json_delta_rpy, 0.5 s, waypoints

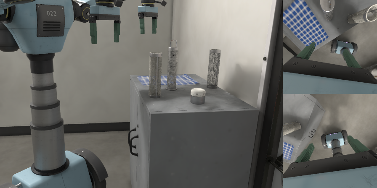R 421 14 1063, 0 0 -100, 0 -100 0, 110. L 349 399 1086, 5 0 -100, -2 -100 0, 92. Camera 1120 -702 1130, -57 78 -27, 80 60 2

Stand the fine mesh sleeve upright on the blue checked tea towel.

{"right": {"position": {"x": 0.3, "y": -0.1, "z": 0.0}}, "left": {"position": {"x": 74.9, "y": -86.9, "z": -21.8}, "rotation": {"roll": -0.7, "pitch": -15.2, "yaw": -5.8}}}
